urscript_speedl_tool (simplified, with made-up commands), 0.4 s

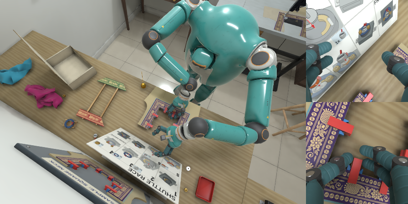R 126 815 272, -29 84 -46, -96 -27 11, 11, tips 0 -15 145, 12 12 146, -12 15 147. L 19 679 94, -62 77 -14, -21 0 98, 75, tips 0 47 146, 12 -45 147, -12 -45 147. Base. Camera 858, 0 91 41, 100 0 0

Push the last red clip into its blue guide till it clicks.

right: speedl(in_tool([0.001, 0.001, 0.002, 0.00, 0.00, 0.00]), a=5)
right: rq_move(216)
right: set_thumb([0.000, -0.005, 0.000])
right: set_index([0.000, 0.008, 0.002])
right: set_middle([0.000, 0.004, 0.000])
left: speedl(in_tool([0.000, 0.000, 0.000, 0.00, 0.00, 0.00]), a=5)
left: rq_move(103)
left: set_thumb([0.000, 0.000, 0.000])
left: set_index([0.000, 0.000, 0.000])
left: set_middle([0.000, 0.000, 0.000])
set_base([0.000, 0.000, 0.000])
